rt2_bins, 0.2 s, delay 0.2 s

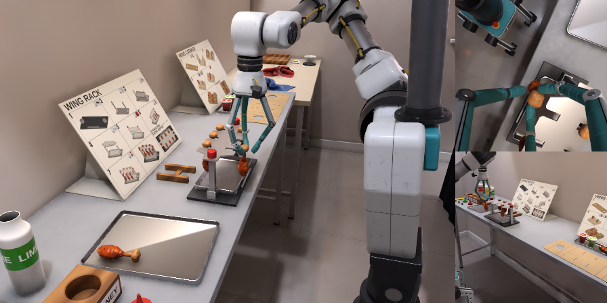R 391 -107 1005, 0 1 -100, 100 7 0, 23, tips 0 -16 198, 17 8 199, -17 9 199. Base. Camera 70 685 1399, 39 -82 -43, -90 -43 0

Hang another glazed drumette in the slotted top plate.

0 136 112 127 128 128 128 242 128 128 128 128 128 128 128 128 128 128 128 128
